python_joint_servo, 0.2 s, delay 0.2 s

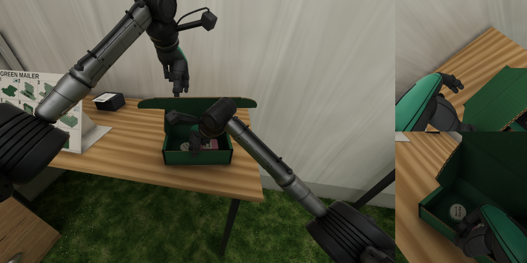R joints 64 14 -44 98 32 -92 45, 577 12 842, -11 16 -98, 98 15 -8, 0, tips 16 39 124, 24 52 126, 6 50 124, -10 43 56, -22 42 51. L joints 101 13 -50 69 51 -100 33, 653 53 1030, -12 2 -99, -98 13 12, 74, tips 15 -2 125, 24 -91 126, 6 -91 125, -10 -41 65, -22 -39 59. Torso joints 150. Base. Head 0 22. Camera 204 0 1203, 81 0 -59, 0 -100 0
right.servo_j([1.113, 0.250, -0.763, 1.715, 0.554, -1.608, 0.781])
right.gripper.move(0.000)
right.move_thumb(0.016, 0.039, 0.124)
right.move_index(0.024, 0.052, 0.126)
right.move_middle(0.006, 0.050, 0.124)
right.move_ring(-0.010, 0.043, 0.056)
right.move_little(-0.022, 0.042, 0.051)
left.servo_j([1.764, 0.233, -0.877, 1.203, 0.888, -1.745, 0.575])
left.gripper.move(0.074)
left.move_thumb(0.015, -0.002, 0.125)
left.move_index(0.024, -0.091, 0.126)
left.move_middle(0.006, -0.091, 0.125)
left.move_ring(-0.010, -0.041, 0.065)
left.move_little(-0.022, -0.039, 0.059)
torso.move(0.150)
base.move(0.000, 0.000, 0.000)
head.move(-0.001, 0.375)

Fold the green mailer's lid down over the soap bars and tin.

right.servo_j([1.107, 0.251, -0.769, 1.709, 0.556, -1.611, 0.777])
right.move_thumb(0.016, 0.037, 0.124)
right.move_index(0.024, 0.053, 0.126)
right.move_middle(0.006, 0.052, 0.124)
left.servo_j([1.764, 0.233, -0.877, 1.205, 0.887, -1.745, 0.576])
left.move_thumb(0.015, -0.002, 0.124)
left.move_little(-0.021, -0.039, 0.059)
head.move(0.002, 0.378)
